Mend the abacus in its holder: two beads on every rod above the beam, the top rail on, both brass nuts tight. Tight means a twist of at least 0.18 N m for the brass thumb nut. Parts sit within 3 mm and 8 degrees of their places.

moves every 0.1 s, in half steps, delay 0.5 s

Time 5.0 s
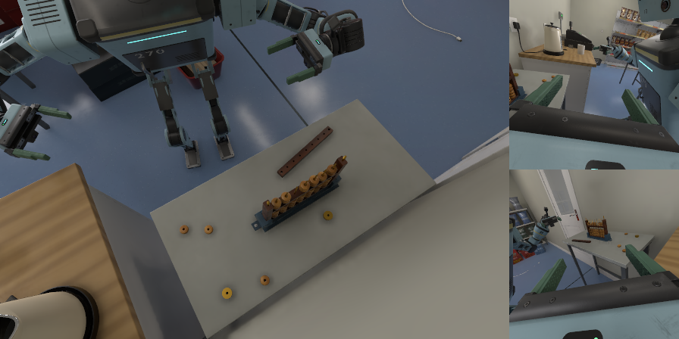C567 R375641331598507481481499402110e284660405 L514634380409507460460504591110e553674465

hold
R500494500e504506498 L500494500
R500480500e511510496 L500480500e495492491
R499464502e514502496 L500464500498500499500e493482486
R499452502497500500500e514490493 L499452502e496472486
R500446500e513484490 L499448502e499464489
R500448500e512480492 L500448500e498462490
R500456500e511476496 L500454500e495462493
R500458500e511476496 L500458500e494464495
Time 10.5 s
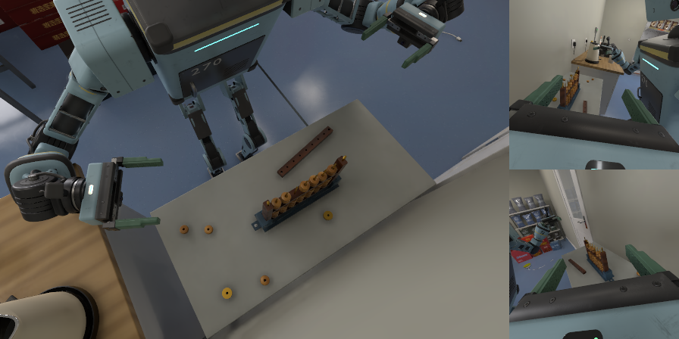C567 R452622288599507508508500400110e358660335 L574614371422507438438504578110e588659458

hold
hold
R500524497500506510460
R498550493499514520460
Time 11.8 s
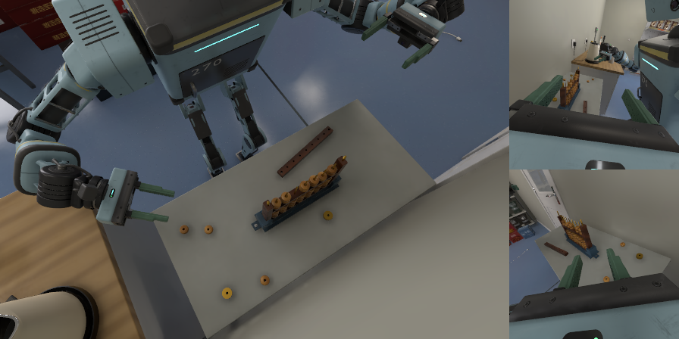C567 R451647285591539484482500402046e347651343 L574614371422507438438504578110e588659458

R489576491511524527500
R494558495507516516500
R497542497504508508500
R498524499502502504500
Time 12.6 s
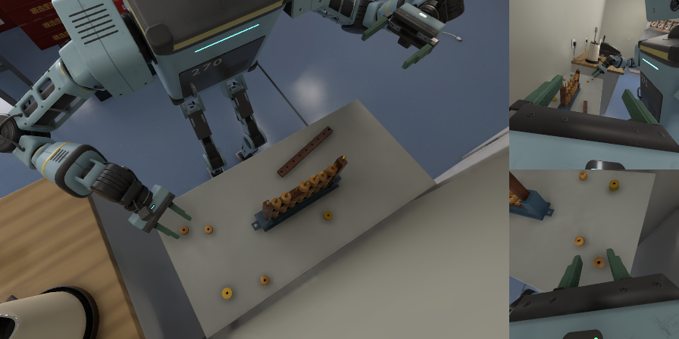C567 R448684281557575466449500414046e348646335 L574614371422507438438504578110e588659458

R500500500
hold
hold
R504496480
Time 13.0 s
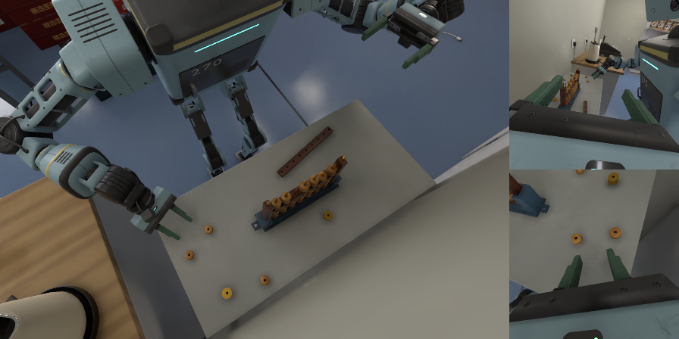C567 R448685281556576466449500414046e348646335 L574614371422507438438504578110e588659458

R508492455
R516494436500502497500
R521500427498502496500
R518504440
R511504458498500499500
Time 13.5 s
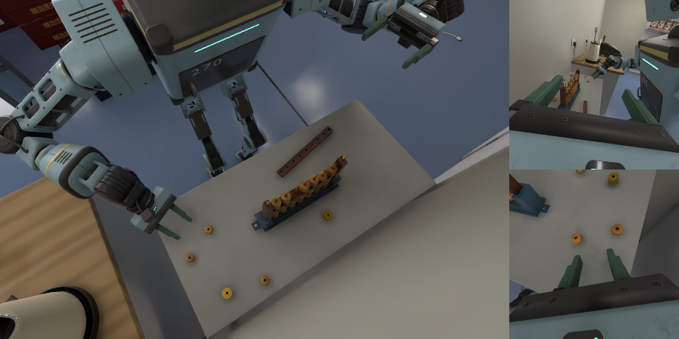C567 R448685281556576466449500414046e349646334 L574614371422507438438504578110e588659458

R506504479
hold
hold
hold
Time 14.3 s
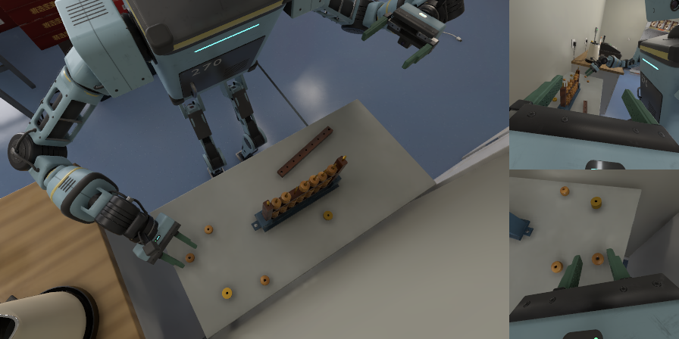C567 R453685263558574465448500414046e358651325 L574614371422507438438504578110e588659458

R504522495
R500520500
R500512500
R500506500
hold
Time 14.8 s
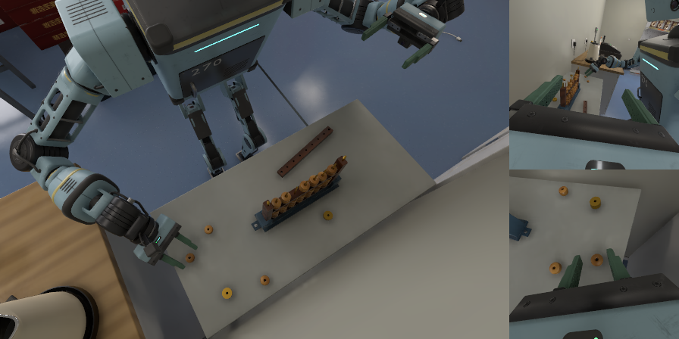C567 R454687262558574465448500414046e359653325 L574614371422507438438504578110e588659458

hold
R500500500500500500460
R500500500500500500460
R500500500500500500461
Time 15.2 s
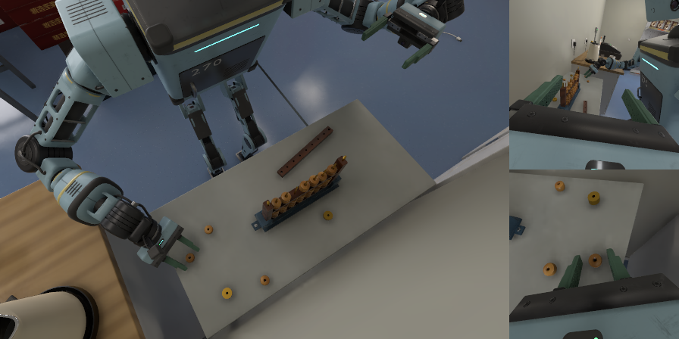C567 R454690261558574465448500414046e360654326 L574614371422507438438504578110e588659458

hold
hold
hold
R500480500
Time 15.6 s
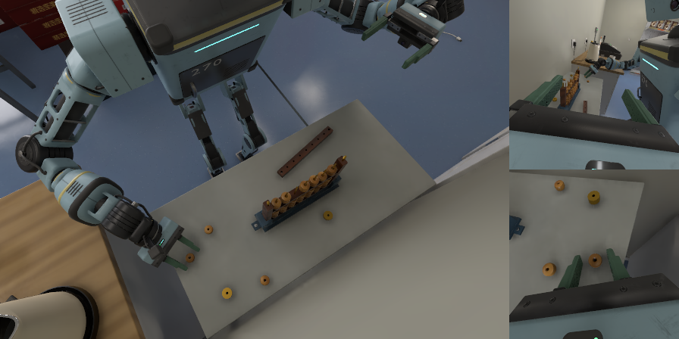C567 R454691262558574465448500414032e360654326 L574614371422507438438504578110e588659458

R502458501
R506444508
R511440515500504500500
R522428523500510500500
R532418534500514500500
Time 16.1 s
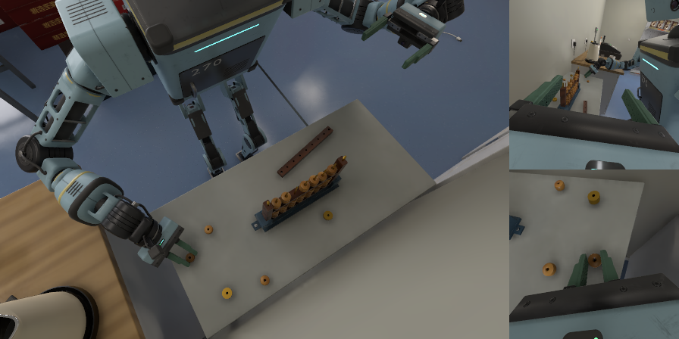C567 R454691262558574465448500414024e360654326 L574614371422507438438504578110e588659458

R538414539500518500500
R541416541500520500500
R543418543500520500500
R544424544500520500500
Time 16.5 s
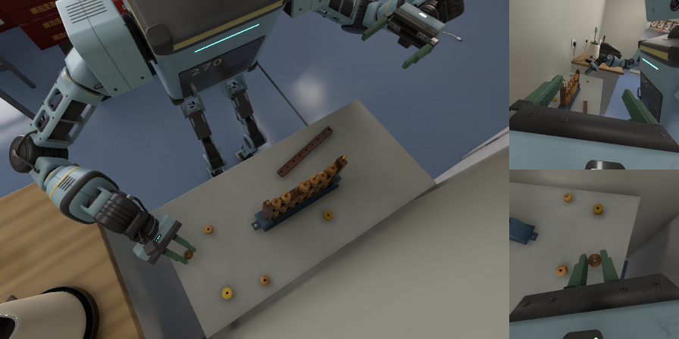C567 R455680263557574464447500415024e359651323 L574614371422507438438504578110e588659458

R548430545500518500500
R550436546500514500500e602484439
R556440551502514501500e600454432
R562444556502516501500e605432431
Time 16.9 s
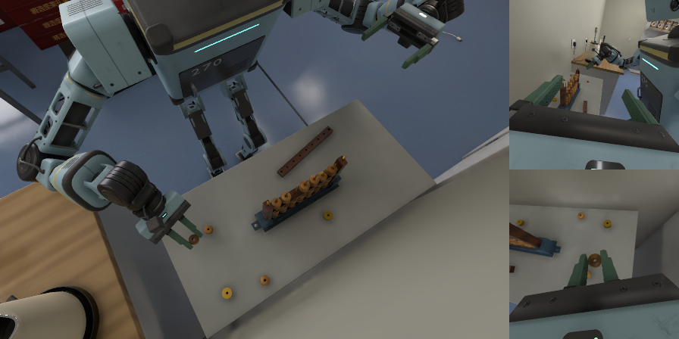C567 R464659272552574456435500424024e371652313 L574614371422507438438504578110e588659458

R570454560500516500500e612426442
R574464561500516500500e616418453
R581480556501518498500e610404466
R589494550501518498500e607400479
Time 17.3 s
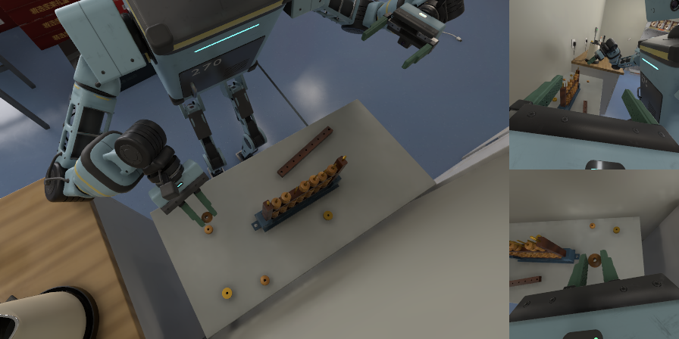C567 R475644282546574450426500433024e392649299 L574614371422507438438504578110e588659458

R595512539502512501500e594416492
R595528526e578436502
R585540513e555452506
R571544504e541466507
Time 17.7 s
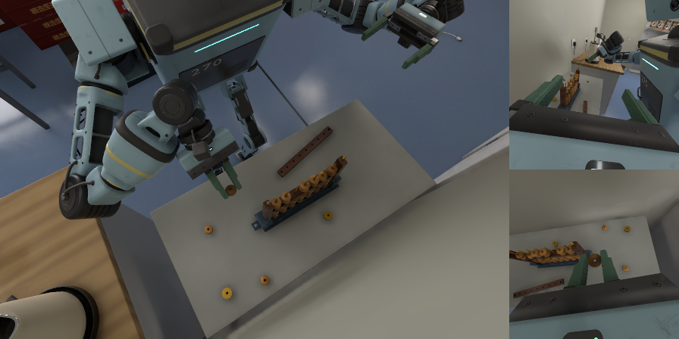C567 R491635295539574444418500442024e417631288 L574614371422507438438504578110e588659458

R552536499e531476507
R535528498e517492504 L500500500
R518514500e507502501
R506504499e500502500
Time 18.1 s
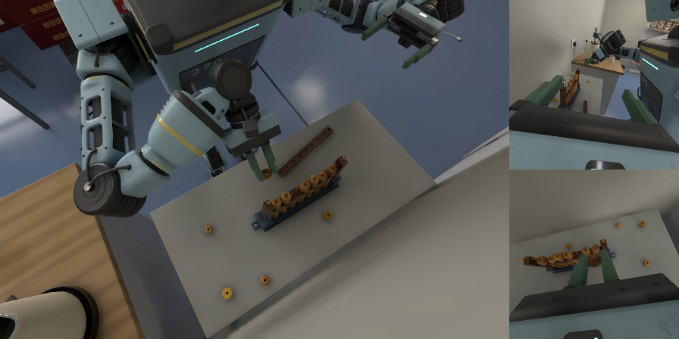C567 R511638303533574441414499449024e435615288 L574614371422507438438504578110e588659458

R500502500501500498500
hold
R500502500
hold
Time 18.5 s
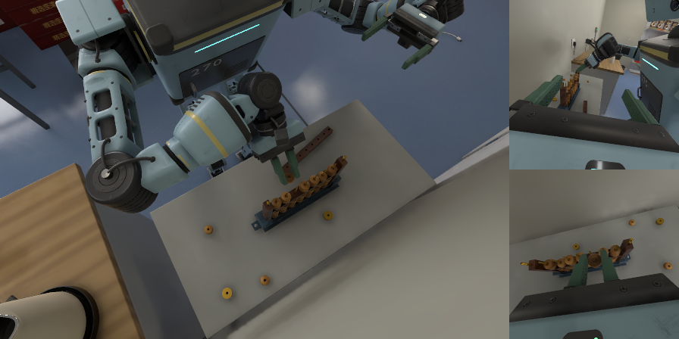C567 R521645303534574442414499449024e440612290 L574613371422507438438504578110e588659458

hold
R505500494
R512502489
R514502486
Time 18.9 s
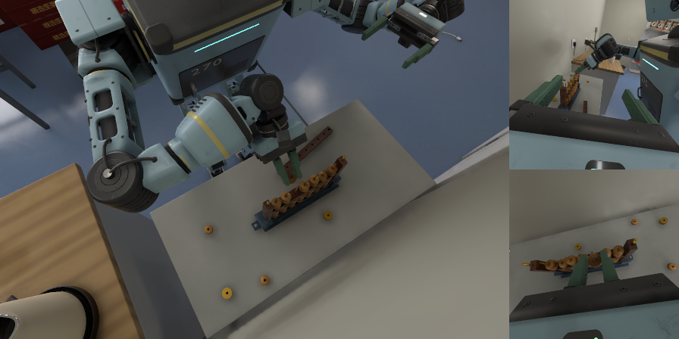C567 R521645303535574442414500449024e439612289 L574613371422507438438504578110e588659458

R514504486
R512504489
R509506492
R505510497
R501516498
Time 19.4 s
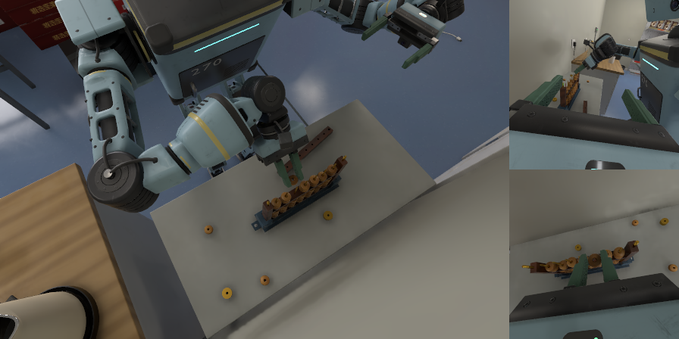C567 R522646301535574442414500449024e440613290 L574613371422507438438504578110e588659458

R500522500
R500528500
R500528500
R500526500500500500510
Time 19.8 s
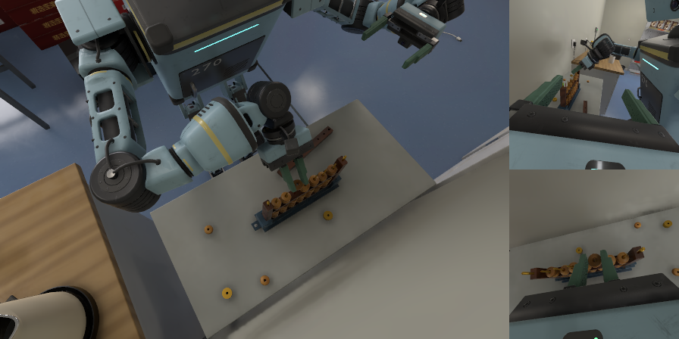C567 R525647299534574442414500449024e441613290 L574613371422507438438504578110e588659458

R500516500500500500504
hold
hold
hold
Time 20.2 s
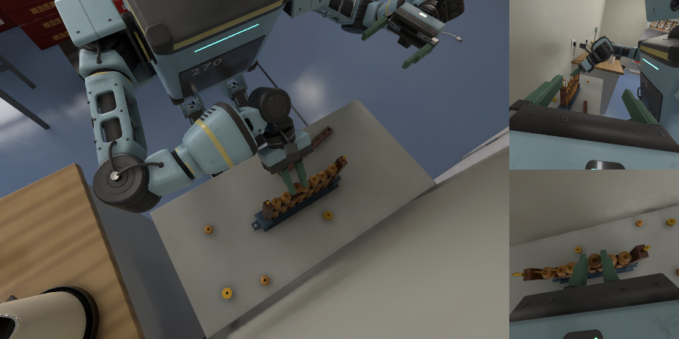C567 R525652299535574442414500449024e440617290 L574613371422507438438504578110e588659458

hold
R495488509
R489476520
R487472523
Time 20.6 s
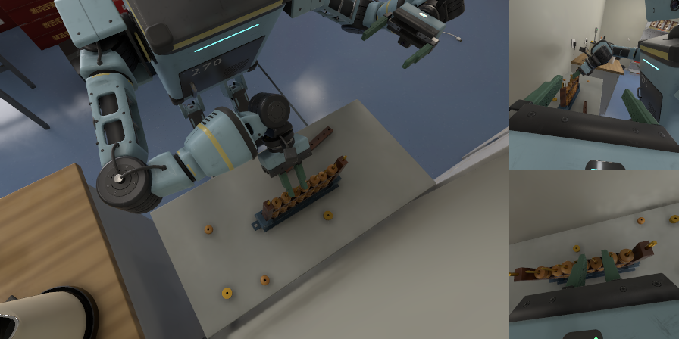C567 R525655299535574442414500449028e440618290 L574613371422507438438504578110e588659458

R485472521500500500518e503478500
R479474519500504500500e501464498
R469482516500508500500e493456496
R447508495500512500500e468458492
R428534474502516501500e445484486
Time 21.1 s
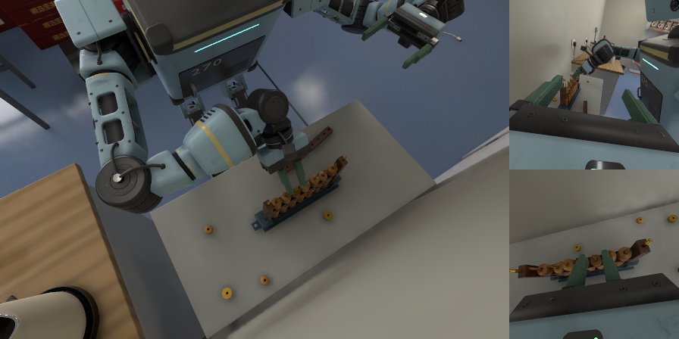C567 R524651301535574442414500449028e440616290 L574613371422507438438504578110e588659458

R418552464502516501500e430514484
R420554462502516501500
R418556461502516501500
R415560459502516501500
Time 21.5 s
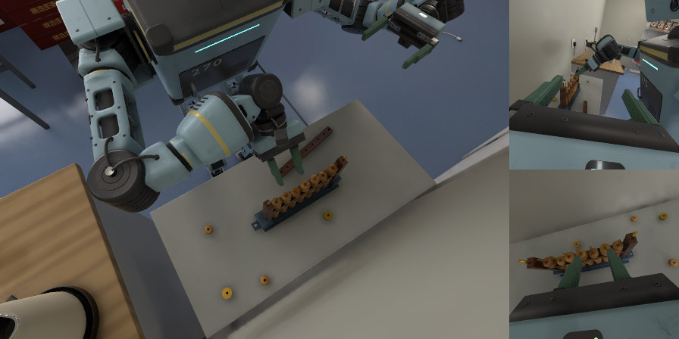C567 R518647305533574441412500452046e438608289 L574613371422506438438504578110e588658458

R415558459500516500500e415528500
R415558459500518500500e418522505
R415560461502518501500e421524511
R421558464502516501500e426524514
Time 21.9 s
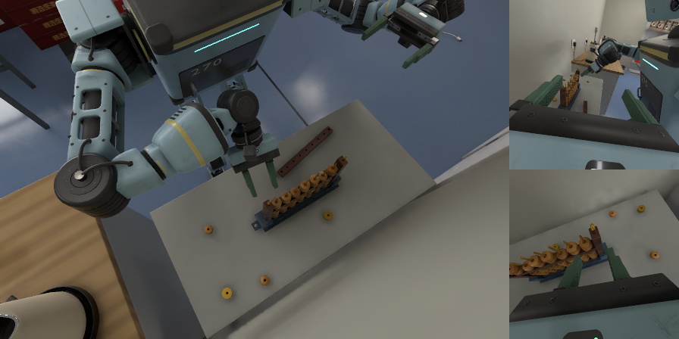C567 R501658297525574438407500463046e422613286 L574613371422507438438504578110e588659458

R433554471500514500500e439522515
R447548477500512500500e457518514
R462542487
R474534491499504502500
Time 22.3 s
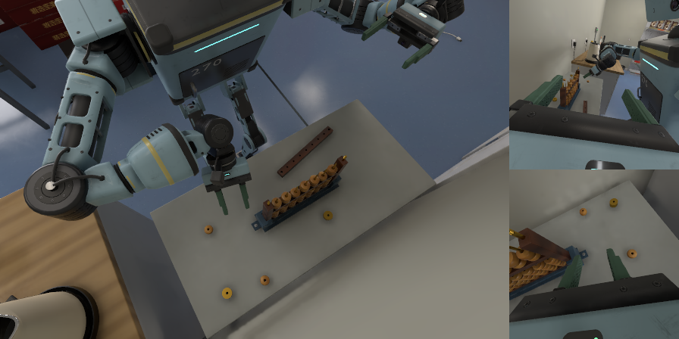C567 R484669289518575436404500473046e408617287 L574614371422507438438504578110e588659458

R485520496
R497506497500500500500
R500500500
hold
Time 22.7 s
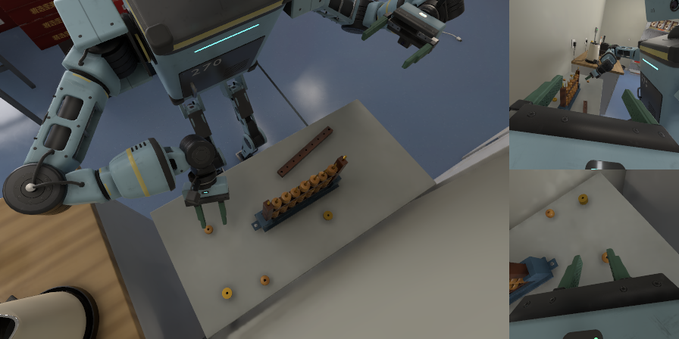C567 R468682282510575435401500484046e392622290 L574613371422507438438504578110e588659458

hold
hold
R499512494
R498524490
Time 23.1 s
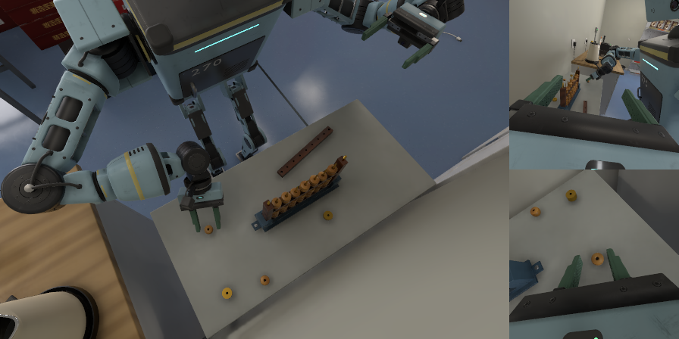C567 R466686281510575434401500485046e391624291 L574613371422507438438504578110e588659458

R496524492
R497514495
hold
R500502500
R500500500500500500460
